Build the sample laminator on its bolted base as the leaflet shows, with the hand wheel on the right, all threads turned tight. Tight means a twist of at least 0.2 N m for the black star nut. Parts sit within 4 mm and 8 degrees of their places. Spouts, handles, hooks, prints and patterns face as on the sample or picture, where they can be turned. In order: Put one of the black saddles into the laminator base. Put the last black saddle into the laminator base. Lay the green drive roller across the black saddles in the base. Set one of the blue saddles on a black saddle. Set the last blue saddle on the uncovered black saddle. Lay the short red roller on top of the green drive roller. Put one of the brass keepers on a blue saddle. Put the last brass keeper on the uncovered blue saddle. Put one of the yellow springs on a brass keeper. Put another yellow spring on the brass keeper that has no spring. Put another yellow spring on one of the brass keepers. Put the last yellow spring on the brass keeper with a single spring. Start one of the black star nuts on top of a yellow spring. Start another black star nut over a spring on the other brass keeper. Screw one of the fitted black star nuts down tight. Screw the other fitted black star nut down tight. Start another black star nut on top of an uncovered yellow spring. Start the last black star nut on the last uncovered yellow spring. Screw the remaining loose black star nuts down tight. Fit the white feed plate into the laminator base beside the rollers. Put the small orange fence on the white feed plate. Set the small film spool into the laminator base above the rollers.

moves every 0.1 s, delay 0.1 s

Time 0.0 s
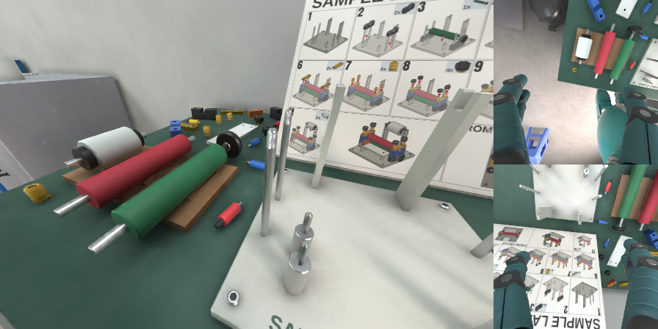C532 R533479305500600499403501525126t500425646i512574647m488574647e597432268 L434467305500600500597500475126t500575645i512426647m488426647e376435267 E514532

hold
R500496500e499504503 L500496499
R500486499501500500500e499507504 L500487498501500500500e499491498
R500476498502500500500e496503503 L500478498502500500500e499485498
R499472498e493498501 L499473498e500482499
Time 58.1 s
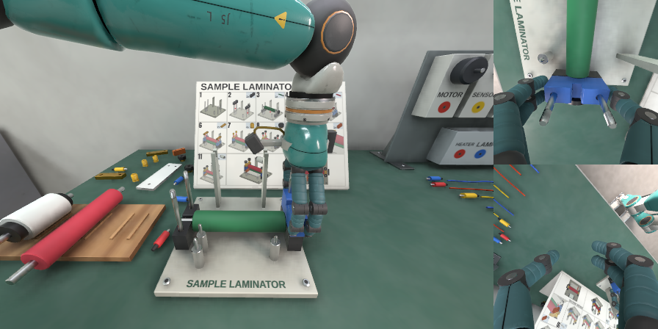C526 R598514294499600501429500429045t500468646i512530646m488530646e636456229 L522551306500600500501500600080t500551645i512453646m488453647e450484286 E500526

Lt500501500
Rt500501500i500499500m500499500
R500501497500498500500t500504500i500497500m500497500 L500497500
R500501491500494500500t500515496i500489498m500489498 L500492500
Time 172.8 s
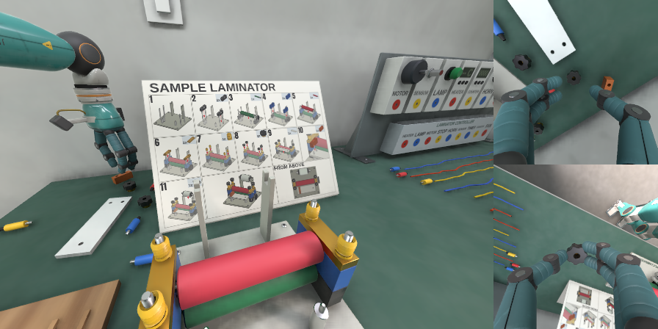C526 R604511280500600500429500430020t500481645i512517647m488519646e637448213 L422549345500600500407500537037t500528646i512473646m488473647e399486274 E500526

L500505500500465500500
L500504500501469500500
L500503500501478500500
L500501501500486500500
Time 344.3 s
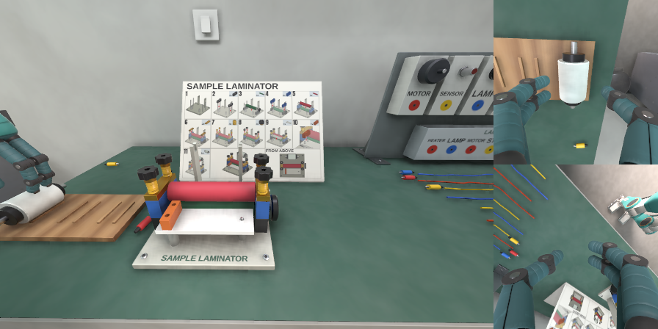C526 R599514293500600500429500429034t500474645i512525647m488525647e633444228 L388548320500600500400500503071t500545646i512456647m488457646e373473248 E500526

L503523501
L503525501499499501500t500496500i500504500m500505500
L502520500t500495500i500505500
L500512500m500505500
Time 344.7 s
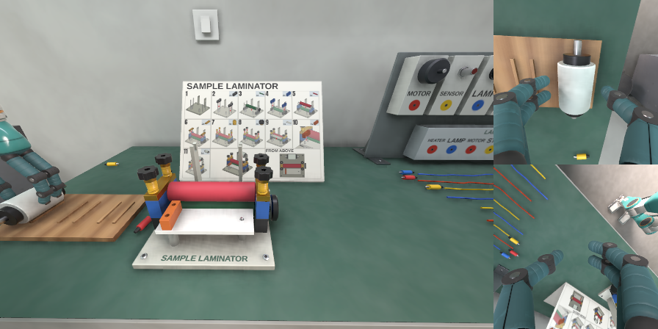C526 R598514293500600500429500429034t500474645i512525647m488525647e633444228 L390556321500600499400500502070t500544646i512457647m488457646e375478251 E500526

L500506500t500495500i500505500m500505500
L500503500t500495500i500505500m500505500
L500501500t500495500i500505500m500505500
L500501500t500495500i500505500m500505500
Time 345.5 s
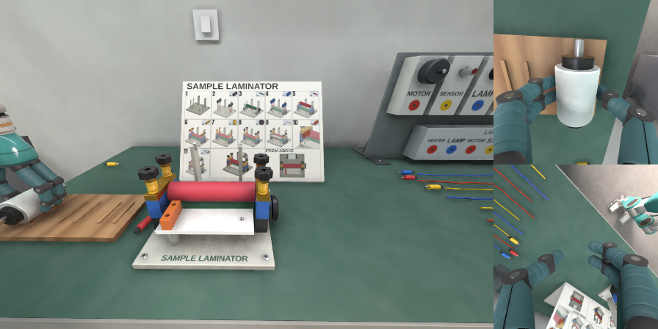C526 R599514293500600500429500430034t500474645i512525647m488525647e633444228 L390560321499600499400499502050t500535646i512468647m488468646e375480252 E500526

Lt500482496i500510498m500509498
Lt500471491i500517495m500516495
L500499500t500470490i500521494m500520494
L500495500t500470490i500522494m500522494
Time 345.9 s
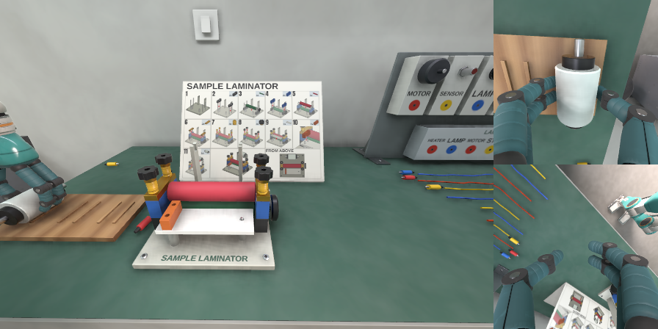C526 R598514293500600500429500429034t500474645i512525647m488525647e633444228 L390560321499600499400499502046t500533645i512469646m488469646e375480252 E500526

L501488500t500471490
L505479501500502500500
L511473502500505500500e501485502
L522471505500510500500
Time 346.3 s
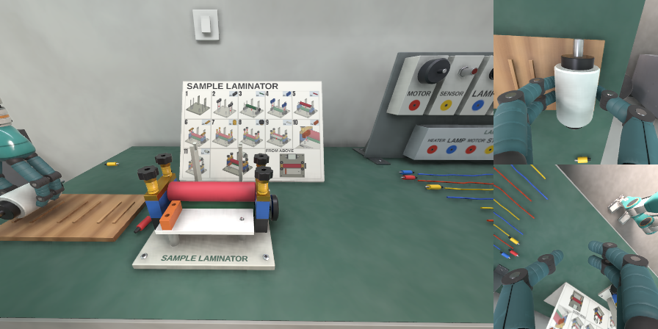C526 R598514293500600500429500429034t500474645i512525647m488525647e633444228 L391555321499600499400499503046t500532645i512469646m488469646e375477251 E500526

L533472506499516500500
L544477508499521500500
L550479509500523500500
L553480509500524500500
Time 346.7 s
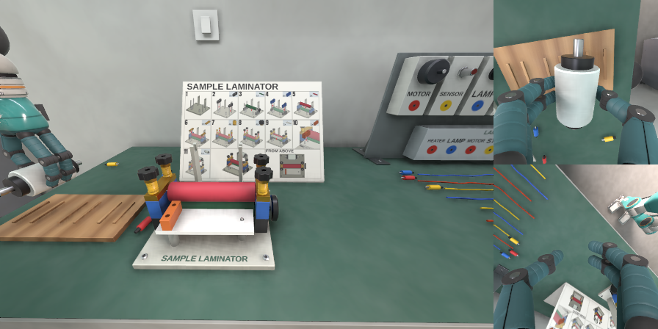C526 R598514293500600500429500429034t500474645i512525647m488525647e633444228 L404544323499600498403499525046t500532645i512469646m488469646e378473255 E500526

L553481509500524500500
L553481509500525499500
L552481508500525499500
L552481508500524500500
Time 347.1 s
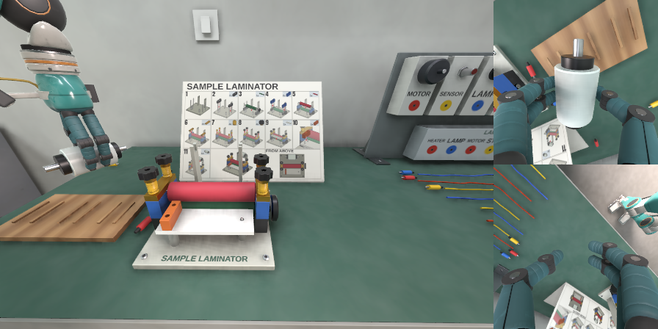C526 R598514293500600500429500429034t500474645i512525647m488525647e633444228 L427536327498600499419499558046t500532645i512469646m488469646e387472265 E500526

L552481509500524500500
L553481509500524500500
L553481509500524500500
L552481508501525500500
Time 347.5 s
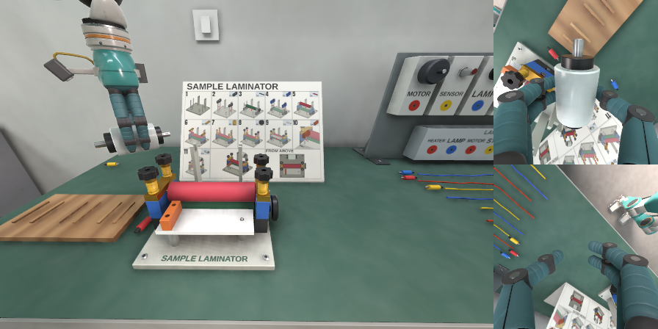C526 R598514293500600500429500429034t500474645i512525647m488525647e633444228 L450527330498600500446499584046t500532645i512469646m488469646e400470275 E500526

L552481508501525500500
L551482508500524500500
L548486508500522500500
L539495506501518499500
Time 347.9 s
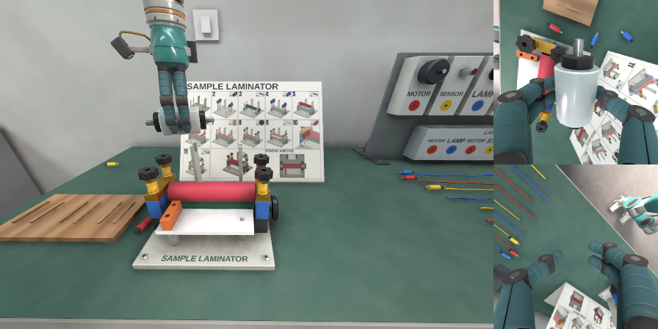C526 R598514293500600500429500429034t500474645i512525647m488525647e633444228 L472519334498600501480499598046t500532645i512469646m488469646e418467283 E500526

L528504504501513499500
L515513503500508500500
L507518502
L502517500500501500500
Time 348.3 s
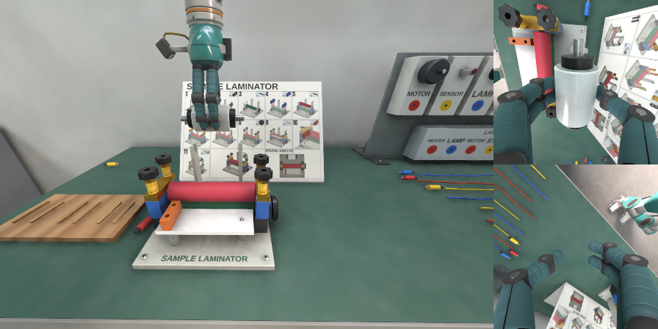C526 R598514293500600500429500429034t500474645i512525647m488525647e633444228 L485520336498600502501498600046t500532645i512469646m488469646e430468286 E500526

L500510500
L499504500
hold
hold
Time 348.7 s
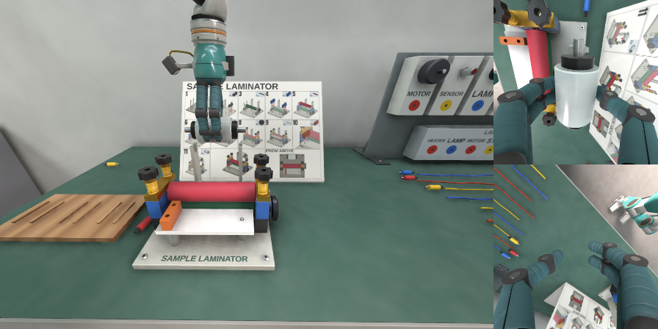C526 R598514293500600500429500429034t500474645i512525647m488525647e633444228 L486525336498600502502498600046t500532645i512469646m488469646e430471286 E500526

L500503500
L500506501
L500510501
L501512501
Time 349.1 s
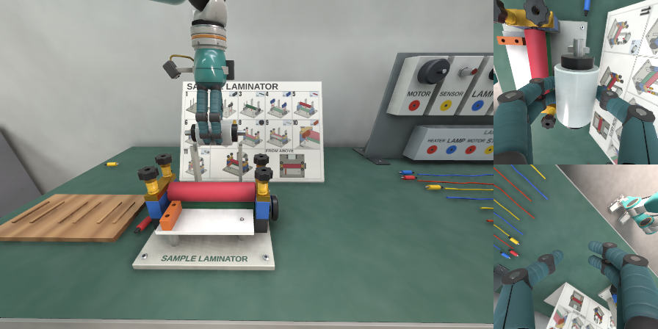C526 R599514293500600500429500430034t500474645i512525647m488525647e633444228 L486527336498600502502498600046t500532645i512469646m488469646e430471286 E500526

L500514501500500501500
L500514501
L500513500
L500511499
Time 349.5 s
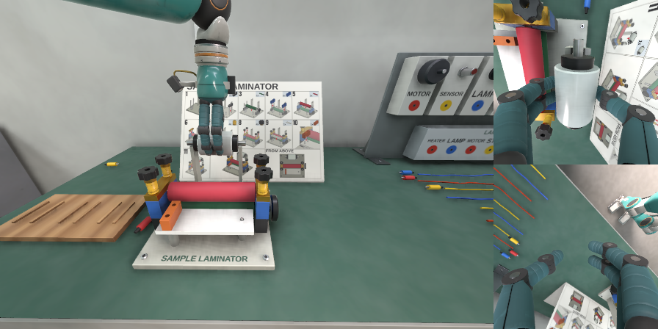C526 R598514293500600500429500429034t500474645i512525647m488525647e633444228 L486534337497600501502499600046t500532645i512469646m488469646e431474286 E500526

L500507499
L500505500t500479494i500517496m500517496
L500503500t500493499i500506499m500506499
L500502500t500501500i500499500m500499500
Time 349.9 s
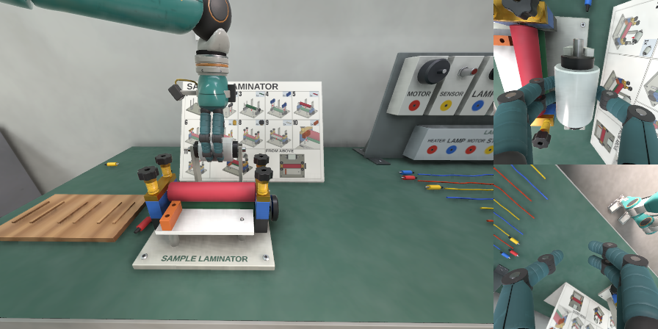C526 R598514293500600500429500429034t500474645i512525647m488525647e633444228 L486536337498600502502498600046t500532645i512469646m488469646e431476286 E500526

Lt500502500i500498500m500498500
Lt500503500i500497500m500497500
Lt500503500i500496500m500496500
Lt500508500i500492500m500492500
Lt500506500
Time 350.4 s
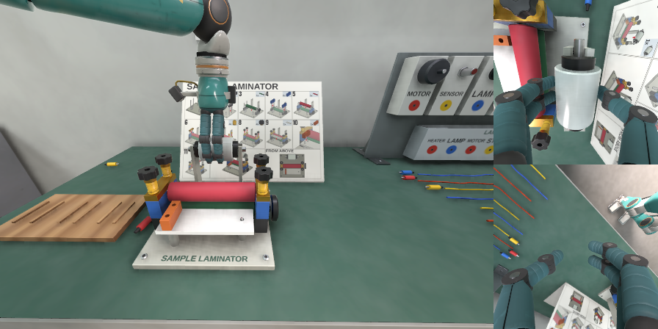C526 R599515293500600500429500429034t500474645i512525647m488525647e633444228 L486537337498600501502499600052t500536645i512466646m488466646e431477286 E500526

L500497500
L500493500
L500484500
L500474500
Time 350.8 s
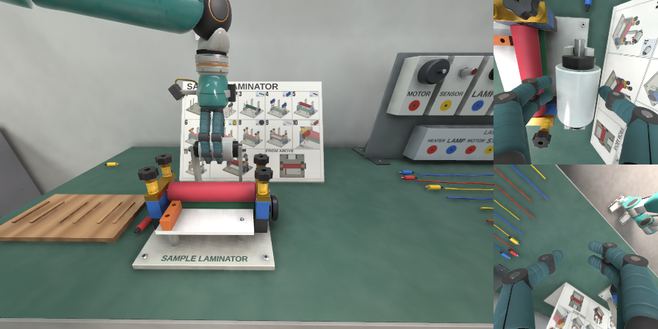C526 R598514293500600500429500429034t500474645i512525647m488525647e633444228 L486536336498600502502499600065t500541645i512460646m488460646e431476286 E500526

L496468498
L489467493
L478472488
L468480482
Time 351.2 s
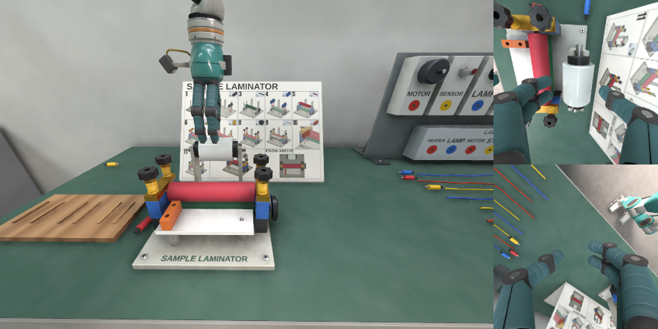C526 R599514293500600500429500429034t500474645i512525647m488525647e633444228 L483523335497600502502498600065t500542645i512459646m488460646e428469286 E500526

L461487477
L457490474
L455492473
L454492473
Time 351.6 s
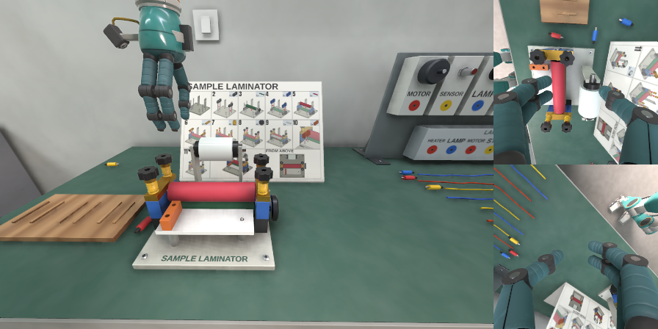C526 R599514293500600500429500429034t500474645i512525647m488525647e633444228 L468516326498600502502498600065t500542645i512459646m488460646e409465280 E500526

L455492473e457490471
L455491473
L458493475
L463493478
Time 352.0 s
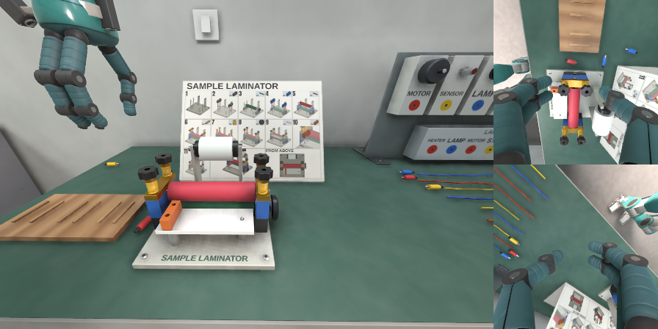C526 R599514293500600500429500429034t500474645i512525647m488525647e633444228 L448513314498600502502498600065t500542645i512459646m488460646e390462267 E500526

L473495484
L483497490
L491499495
hold
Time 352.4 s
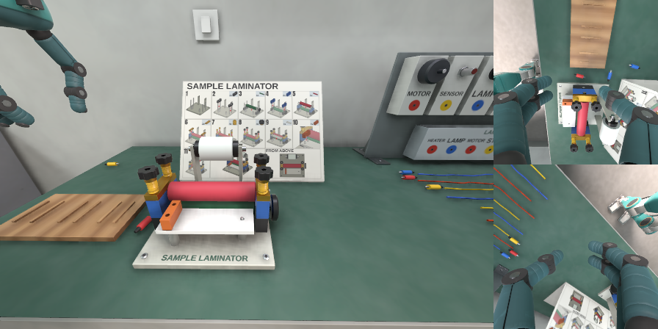C526 R599514293500600500429500429034t500474645i512525647m488525647e633444228 L435511306498600502502498600065t500542645i512459646m488460646e380460257 E500526

hold
L500500500
hold
hold
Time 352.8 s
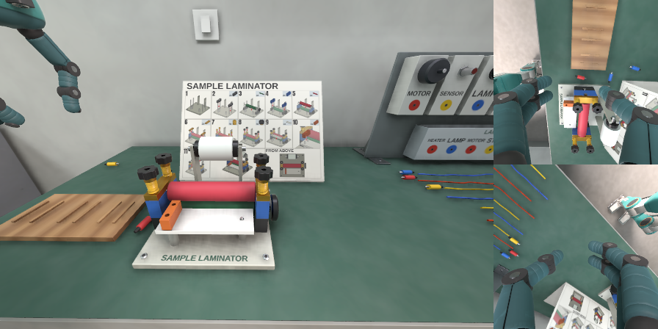C526 R599514293500600500429500430034t500474645i512525647m488525647e633444228 L434511306498600502502499600065t500542645i512459646m488460646e380459256 E500526

hold
hold
hold
hold
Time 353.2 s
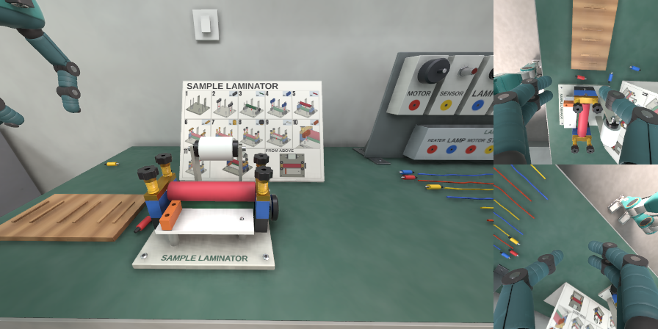C526 R598514293500600500429500429034t500474645i512525647m488525647e633444228 L434510306497600502502499600065t500542645i512459646m488460646e380459256 E500526

done
